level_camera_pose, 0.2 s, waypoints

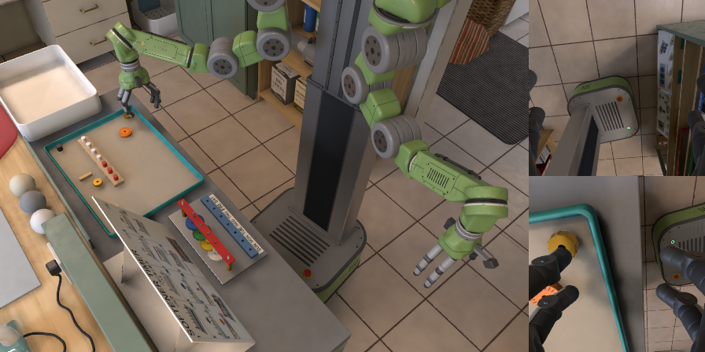R -385 1091 1188, 7 99 -12, 84 0 54, 72, tips 19 -45 147, 18 44 147, -18 44 147, -18 -44 147. L 466 1010 562, 0 100 0, -86 0 -51, 126, tips 18 74 147, 18 -74 147, -18 -74 147, -18 74 147. Base. Camera 1135, 2 77 63, 100 -2 0
R404773547507599488584500554072t500500500i500500500m500500500r500500500 L617752391500600500414500449126t500500500i500500500m500500500r500500500 B500500500

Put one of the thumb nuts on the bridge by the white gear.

R405775547507599488584500554074 L617752391500600501414500449126
